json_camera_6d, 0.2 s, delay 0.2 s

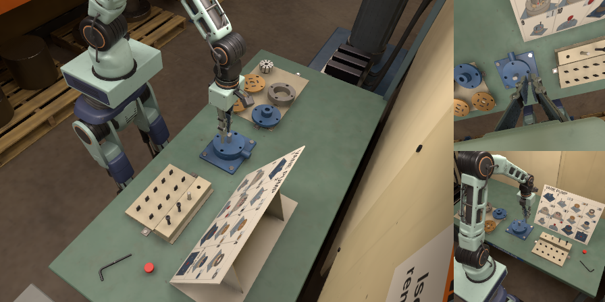R -6 -70 1021, -4 63 78, -53 65 -55, 10. Base. Camera 924, 4 -62 -78
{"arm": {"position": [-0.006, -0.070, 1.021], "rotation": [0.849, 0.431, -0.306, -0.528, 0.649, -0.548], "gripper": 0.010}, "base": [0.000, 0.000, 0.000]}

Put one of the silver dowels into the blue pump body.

{"arm": {"position": [0.035, -0.127, 1.072], "rotation": [0.849, 0.432, -0.305, -0.527, 0.652, -0.544], "gripper": 0.000}, "base": [0.000, 0.000, 0.000]}
